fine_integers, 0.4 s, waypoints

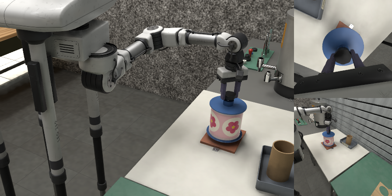R 679 263 211, 0 1 -100, -82 -57 0, 47. Base. Camera 755 -974 867, -28 82 -49, 94 33 0
67917,26325,21075,-27747,14620,56,4660,0,0,0

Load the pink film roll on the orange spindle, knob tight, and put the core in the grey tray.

67949,26237,21184,-18327,25608,-47,3711,-8,-9,0
